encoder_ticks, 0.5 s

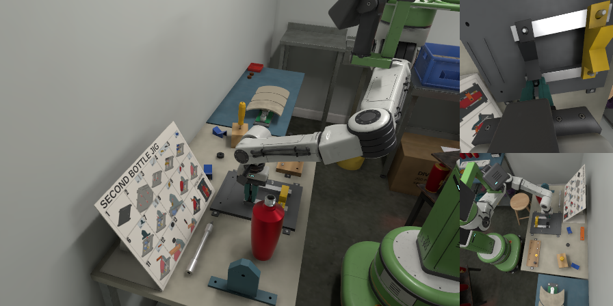R joints -86 80 115 93 -77 -66 78, 673 269 51, 0 0 -100, -100 0 0, 13. Torso joints 496. Base. Camera 530 1092 797, 22 -79 -57, -96 -29 4
1067,2954,3353,3111,1171,1292,2934,13,496,0,0,2048

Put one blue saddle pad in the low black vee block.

1141,2984,3271,3136,1167,1191,2803,46,495,0,0,2048
